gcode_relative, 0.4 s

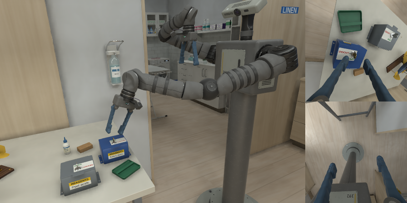R 327 -94 398, 0 0 -100, 11 -99 0, 124. L 796 62 140, 43 3 -90, 87 24 42, 46. Camera 878 872 521, -30 -90 -30, -94 33 -5

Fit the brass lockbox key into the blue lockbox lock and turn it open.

T2 G91 G1 X-23.0 Y-1.1 Z59.5 A-0.1 B-0.3 C0.0 S59.8
